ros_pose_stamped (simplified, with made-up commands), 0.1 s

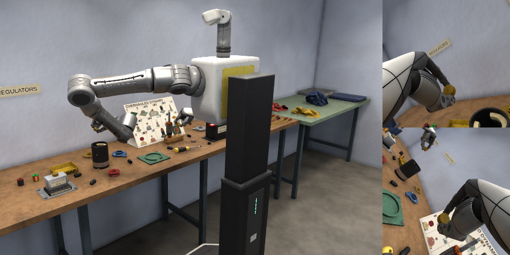R 487 -104 992, 62 20 -76, 42 73 54, 9, tips 16 33 134, 16 68 135, 7 48 68, -11 47 60. L 590 381 1041, 68 19 -71, -60 -42 -69, 8, tips 16 -34 134, 18 -69 135, 7 -49 68, -11 -47 60. Base. Camera -878 1057 1538, 70 -65 -30, -68 -74 1
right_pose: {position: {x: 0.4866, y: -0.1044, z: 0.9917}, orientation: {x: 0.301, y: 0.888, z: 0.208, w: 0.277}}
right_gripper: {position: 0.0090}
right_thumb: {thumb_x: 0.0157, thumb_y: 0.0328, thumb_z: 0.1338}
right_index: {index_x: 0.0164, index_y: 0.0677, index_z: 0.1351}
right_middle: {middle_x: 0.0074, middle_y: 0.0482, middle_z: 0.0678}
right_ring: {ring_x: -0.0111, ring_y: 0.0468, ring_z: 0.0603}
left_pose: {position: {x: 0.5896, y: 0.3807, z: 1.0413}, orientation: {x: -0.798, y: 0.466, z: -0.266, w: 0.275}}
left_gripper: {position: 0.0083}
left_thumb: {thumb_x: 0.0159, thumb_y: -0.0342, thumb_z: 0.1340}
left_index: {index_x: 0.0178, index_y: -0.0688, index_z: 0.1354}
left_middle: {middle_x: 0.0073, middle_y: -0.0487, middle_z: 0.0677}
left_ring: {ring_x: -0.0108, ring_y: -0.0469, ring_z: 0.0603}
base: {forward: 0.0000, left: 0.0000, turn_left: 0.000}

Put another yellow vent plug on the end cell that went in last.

right_pose: {position: {x: 0.4869, y: -0.1028, z: 0.9919}, orientation: {x: 0.300, y: 0.889, z: 0.208, w: 0.278}}
right_gripper: {position: 0.0000}
right_thumb: {thumb_x: 0.0171, thumb_y: 0.0526, thumb_z: 0.1270}
right_index: {index_x: 0.0194, index_y: 0.0478, index_z: 0.1281}
right_middle: {middle_x: 0.0073, middle_y: 0.0477, middle_z: 0.0682}
right_ring: {ring_x: -0.0111, ring_y: 0.0465, ring_z: 0.0602}
left_pose: {position: {x: 0.5897, y: 0.3824, z: 1.0405}, orientation: {x: -0.799, y: 0.465, z: -0.265, w: 0.275}}
left_gripper: {position: 0.0000}
left_thumb: {thumb_x: 0.0189, thumb_y: -0.0552, thumb_z: 0.1270}
left_index: {index_x: 0.0199, index_y: -0.0483, index_z: 0.1282}
left_middle: {middle_x: 0.0073, middle_y: -0.0482, middle_z: 0.0681}
left_ring: {ring_x: -0.0107, ring_y: -0.0461, ring_z: 0.0606}
base: {forward: -0.0129, left: -0.0536, turn_left: 0.001}
